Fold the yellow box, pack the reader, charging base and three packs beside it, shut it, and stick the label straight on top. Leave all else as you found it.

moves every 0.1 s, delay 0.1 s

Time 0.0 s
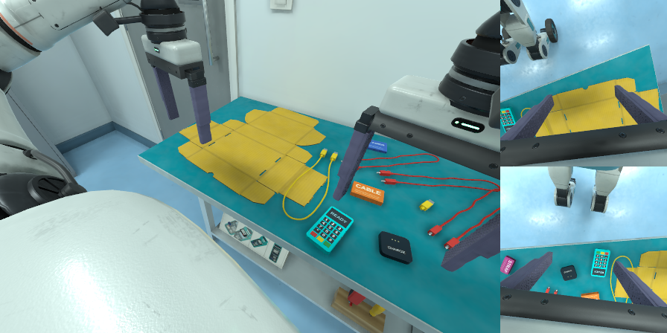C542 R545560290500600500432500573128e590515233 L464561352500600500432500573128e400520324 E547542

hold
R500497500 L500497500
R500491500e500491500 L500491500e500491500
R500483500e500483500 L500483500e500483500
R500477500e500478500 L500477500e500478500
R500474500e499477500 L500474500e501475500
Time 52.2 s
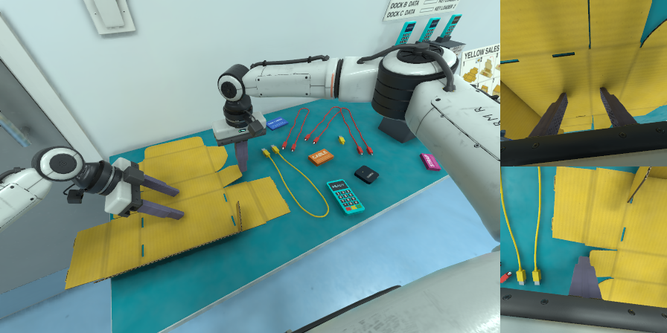C546 R493612359503600501406503465000e556531325 L450619331554581522462500592068e386568246 E480546

R492500498
hold
hold
R489498497
R483492495e491494499
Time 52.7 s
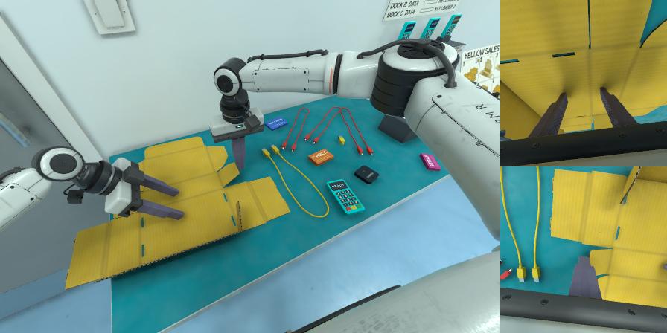C546 R491610359502600501406503466000e555530325 L450619331554581522462500592068e386568246 E480546

R479492493e487494499
R478496493499497501500e487497498
R477500493499486501500e483501499
R476502492499474502500e484504499
R476506492499468507500e496507500
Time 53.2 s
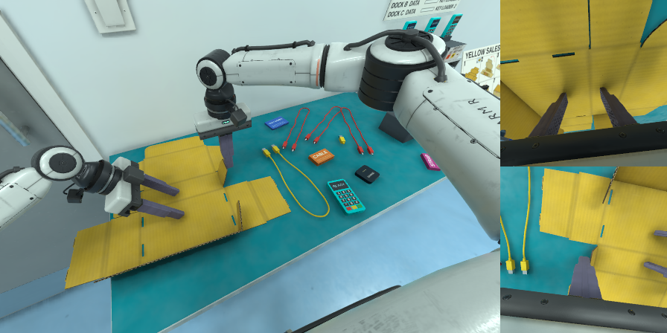C546 R481606355501600500412501452000e547529324 L450619331554581522462500592068e386568246 E480546

R477510493498466511500e504511501
R480514493499466508500
R482517494501466504500
R486519495502466502500
R491518498503467501500
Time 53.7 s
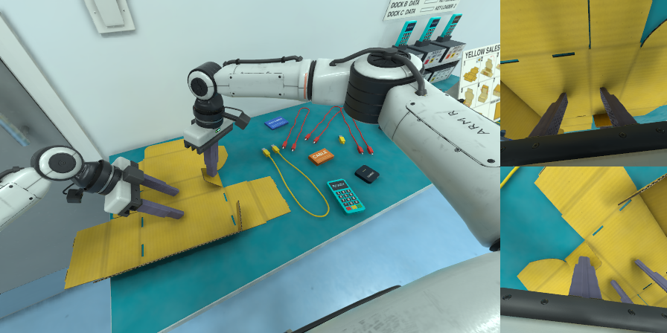C546 R470612350490599496460492409000e544536324 L450618331554581522462500592068e386568246 E480546

R494516499504467501500e492506499
R497513500504466501500
R499508501503465502500
R500504501503467501500
R501501502502480501500
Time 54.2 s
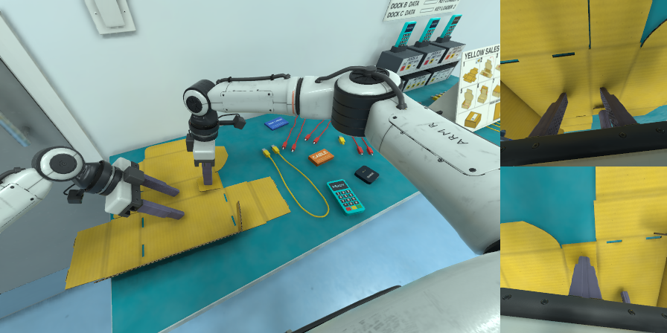C546 R468619350490599496524499403000e542539323 L450619331554581522462500592068e386568246 E480546

R500501501
hold
hold
R504490503
R508477504 L502510501499500501500
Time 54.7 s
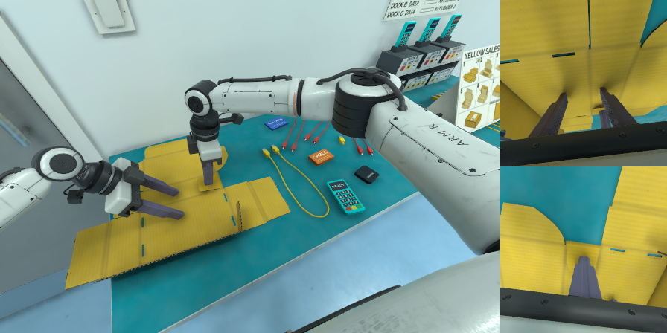C546 R468618350490599496535500406000e544539323 L450619331554581522462500592068e386568246 E480546

R514465507e514478502 L505500501499502501500e503503502
R516460509501500499500 L509490498500503501500e500494505
R508466517506500496500 L514488486500503500500
R497478524511500493500 L512493474
R493499532511500495500 L511501469
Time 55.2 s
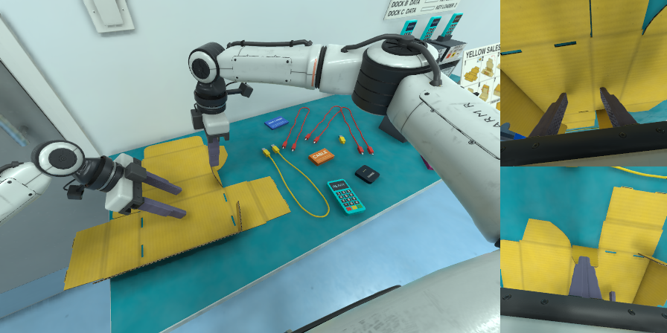C546 R473600356493600503535505406000e544527323 L454615326554582520465500594068e384567244 E480546

R496516535508500500500 L510502471
R500525523 L508506481
R500525507502501501500 L504512492
R499525500 L501514497
R501524498501500500500 L501513498
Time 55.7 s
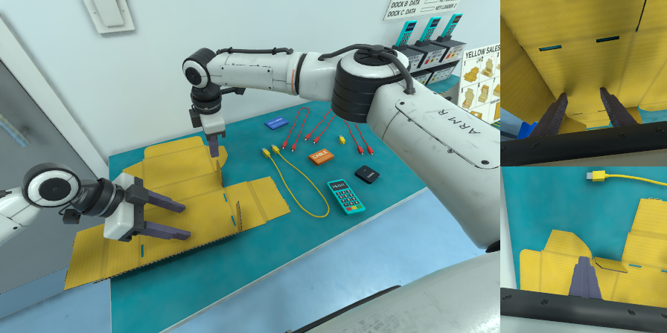C546 R472609367495599513534514407000e541534322 L458619316554582520465500594068e382569238 E480546

R503515495 L501512498
R503505493
hold
R500500498
R500496498501500500500e504493500
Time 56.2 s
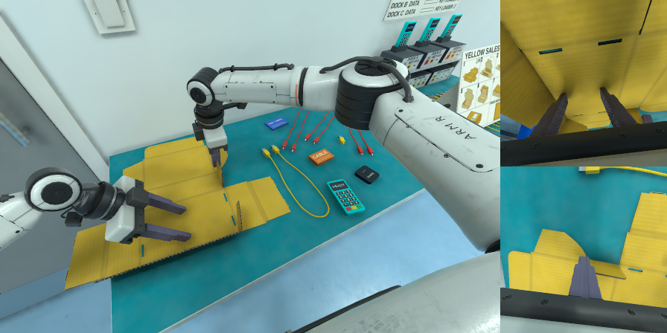C546 R473614364495599514534514407000e543536323 L458619316555581521465500594068e382569238 E480546

R501491497502500501500e508489501
R502488495503500502500
R503487493504500502500
R504485490504500501500
R505484486505500501500
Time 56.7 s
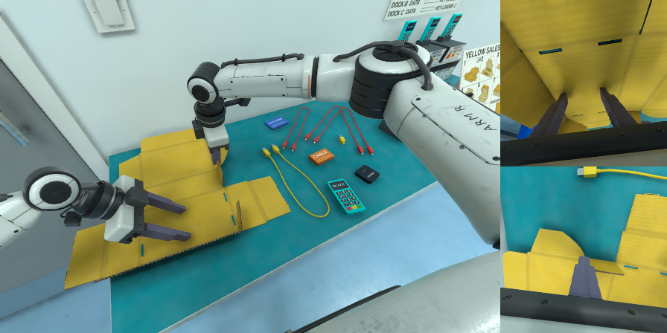C546 R474608361492598520534522408000e550529324 L458618316555581521465500594068e382569238 E480546

R506486482505500502500
R507487479505500502500
R508491477505500502500
R509494476505500502500
R510499475505500502500e514490498
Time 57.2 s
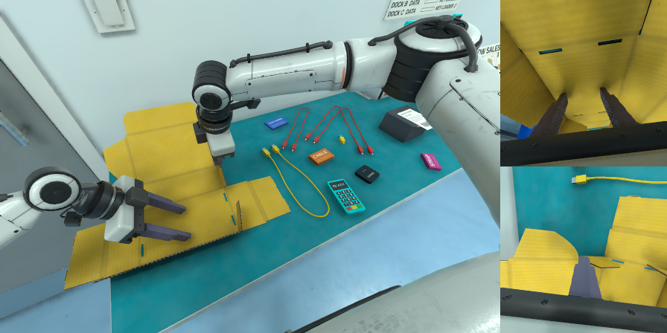C546 R477600351488594533532535412000e560523323 L458618316555581521465500594068e382569238 E480546

R510503475505500502500e510492498
R509507475504500501500e508500500
R509510476504500501500e504502500
R507512480e502503500
R506513486500500500500
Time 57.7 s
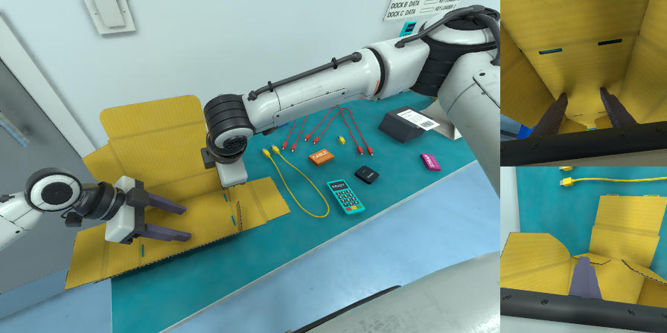C546 R482602338484589543531546417000e564522323 L458619316555581521465500594068e382569238 E480546

R505513490
R504512493
R502510496
hold
R501508499
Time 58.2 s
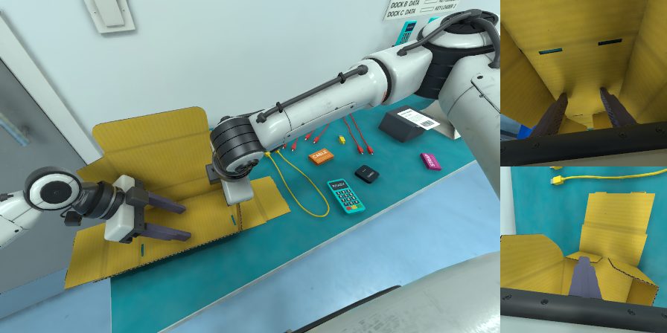C546 R484604335484588544530547417000e564523323 L458618316555581521465500594068e382569238 E480546

hold
L500511498499500501482
L498502497499500500500
L496491496500500499500
L495481497501500497500
L492476499e492487495
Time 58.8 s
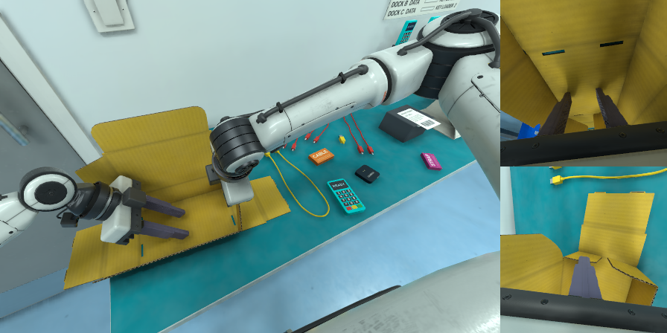C546 R484604334484588544530547417000e564523323 L457615314556580521465500594050e380568236 E480546

L483475495499500502500
L473475490497500506500
L468476488497500508500
L467476489497500509500
L467476490496500509500
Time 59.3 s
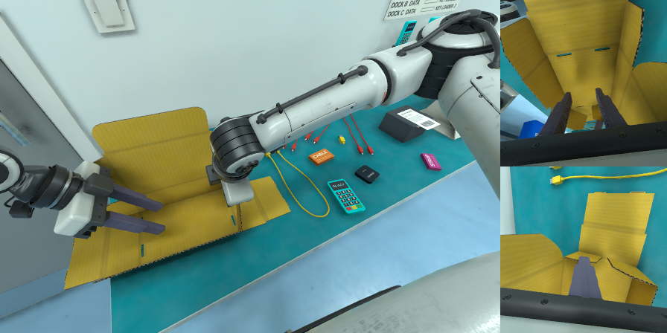C546 R484605334484588544530547417000e564523323 L444602310549585519464499593050e374557232 E480546

L467477490496501508500
L465480493496501508500
L464484496496500508500
L465490502497500507500
L465495508498500505500
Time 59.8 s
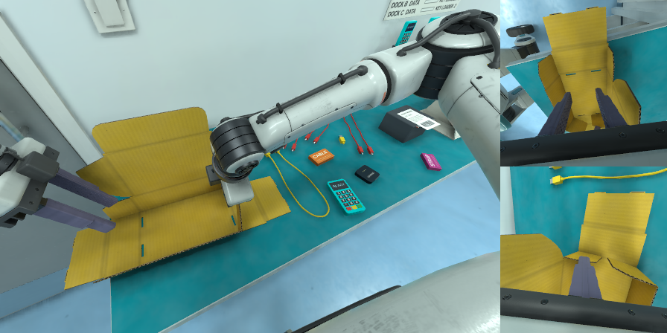C546 R484605334484588544530547417000e564523323 L425590306536592513465500594050e372549231 E480546

L467501512498500505500
L472506514499500504500
L480513516500500501500
L488519517501500498500
L494522517501500497500
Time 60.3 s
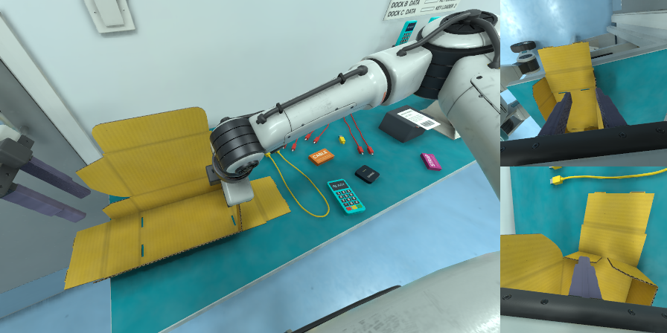C546 R484605334484588544530547417000e564523323 L410593313532594511465500594050e373550235 E480546

L498521515502500496500e503507503
L504520514504499492500e501508498
L509519512505499488500e501513494
L513517510506500486500
L515516509506500486500
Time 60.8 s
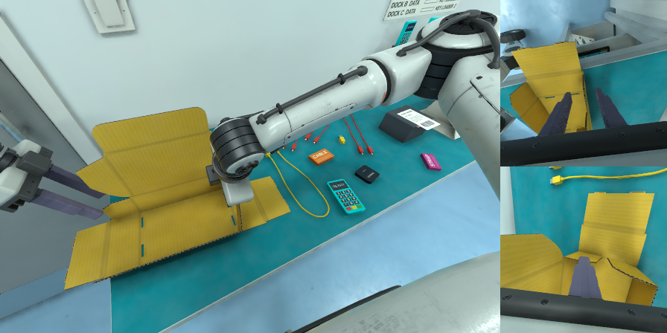C546 R484605334484588544530547417000e564523323 L412604320546587517465500594050e375557234 E480546

L516515508505500486500
L518514507505500486500
L521514508505500487500
L524513509505499489500
L527512510504499490500
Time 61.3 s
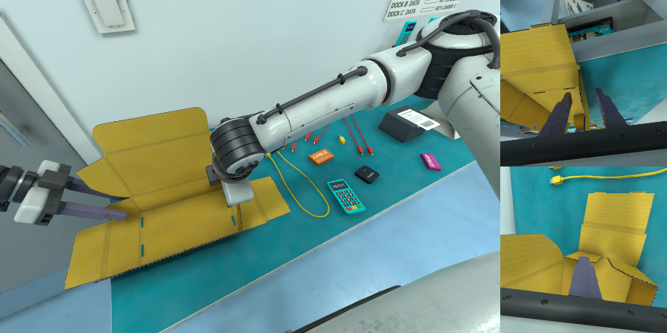C546 R484605334484588544530547417000e564523323 L423612325567570524465500594050e378567233 E480546

L524510510503500490500
L514506506502500494500
L504502502
L500501500
L500501500500500500460
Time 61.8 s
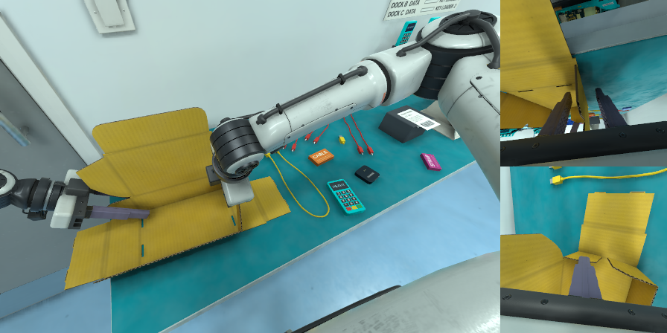C546 R484605334484588544530547417000e564523323 L431616328574561528465500594050e381571234 E480546

L500501501500500500460
L499500501500500500460
hold
hold
L500501500500500500465
hold
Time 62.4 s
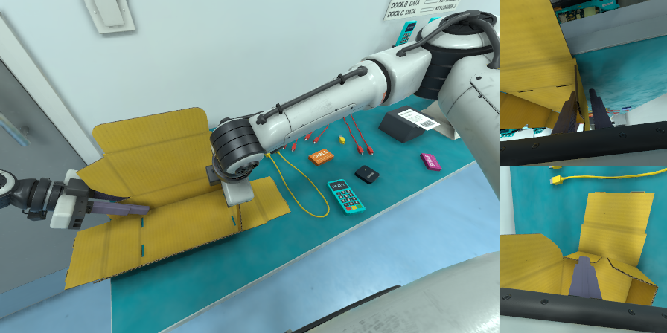C546 R484605334484588544530547417000e564523323 L431616328574561528465500594010e381571234 E480546

hold
hold
hold
hold
hold
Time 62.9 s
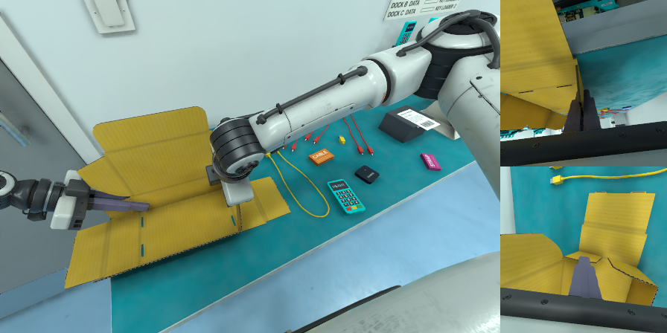C546 R484605334483588544530547417000e564523323 L431616328574561528465499594002e381572234 E480546

hold
hold
L500501501
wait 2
R504488496 L500502501498500499500
R508470493497501499540 L500504501497500499500
R515473493491506499540 L500505500498500499500
R524490490482512498540 L500506500
R528499490479516498540 L500506500499500500500
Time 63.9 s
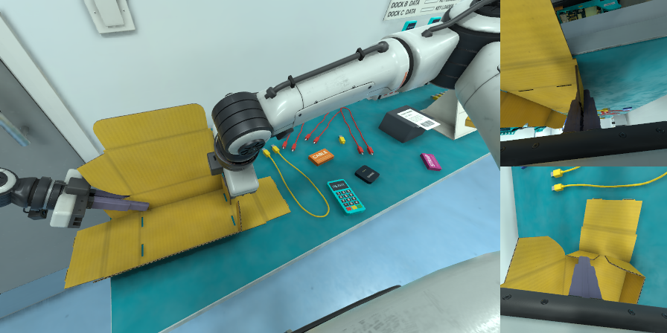C546 R489596331487593535525537411000e571519321 L431616328575561526465502594002e382571236 E480546

R529500490478516498540
R530501491478516498540
R531502491480516499540
R533505494487515501540e533506489
R535508498494515502540
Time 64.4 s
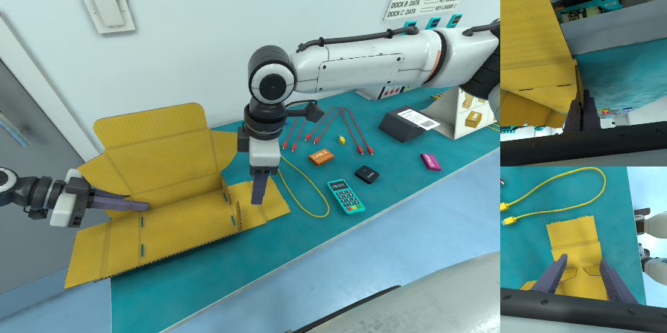C546 R506596325494600499496499400089e587523317 L431616328575561525466503594002e382571236 E480546

R537510500497515502531
R536511501498514502500
R522507500499509501500
R507502500
hold
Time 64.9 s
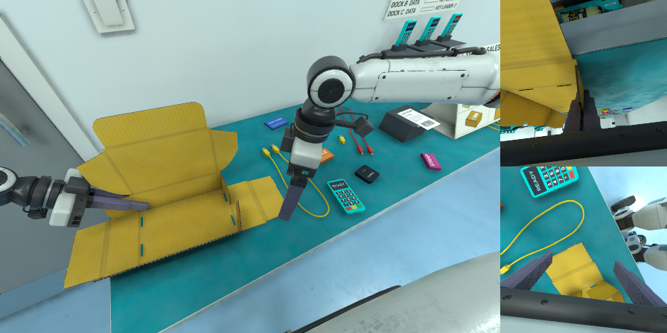C546 R522600325489599497474494404128e602527310 L430615328575561525466503594002e381571236 E480546

hold
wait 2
R499500501
hold
hold
R500514501 L500505500502499496500
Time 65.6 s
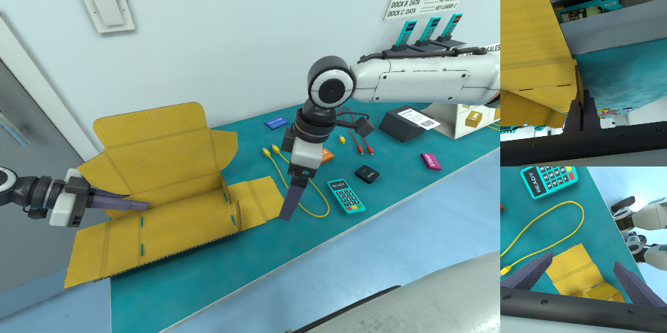C546 R522600325490599497474494404128e602526310 L431615328575561525466503594002e382571236 E480546

R499529501 L499504500503499492500
R498534499 L499504499504500491500
R497530499e495507504 L499504499505500490500
R496518499 L499507499503500492500
R495506499
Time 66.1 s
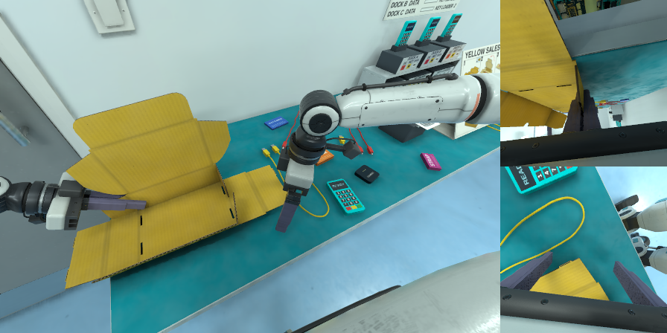C546 R521614325490599497474494404128e599531312 L430613328581552529465503594002e382574235 E480546

R492501498
R490500497
R493500499500500499500 L501511499501500498500
R497500500500500498500 L501512499500500500500
R496500500500500498500 L502511499500501501500
